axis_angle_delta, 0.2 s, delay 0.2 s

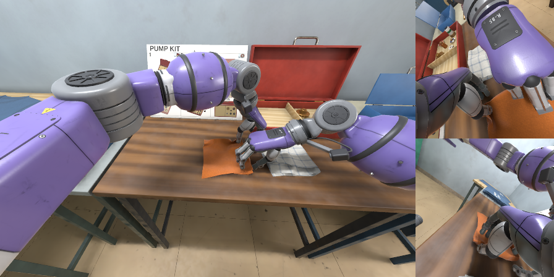R 474 -104 823, 0 27 -96, 1 96 27, 23, tips 15 28 124, 24 66 125, 6 66 125, -10 40 65. L 578 -104 825, -1 29 -96, -22 93 28, 22, tips 15 -28 124, 24 -65 126, 6 -66 125, -10 -40 64. Base. Head 3 41. Camera 212 4 1152, 75 4 -66, 5 -100 0

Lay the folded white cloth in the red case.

right position: 0.0 0.1 0.8; rotation: -1.00 -0.09 0.01 0.2; gripper: 2.5; thumb: 0.0 -0.1 0.0; index: 0.0 0.1 0.1; middle: 0.0 0.1 0.1; ring: 0.0 0.0 0.1
left position: 0.0 0.2 0.7; rotation: -0.68 -0.73 0.01 0.4; gripper: 2.5; thumb: 0.0 0.1 0.0; index: 0.0 -0.2 -0.1; middle: 0.0 0.0 0.0; ring: 0.0 -0.1 0.1
base: 0.0 0.0 0.0
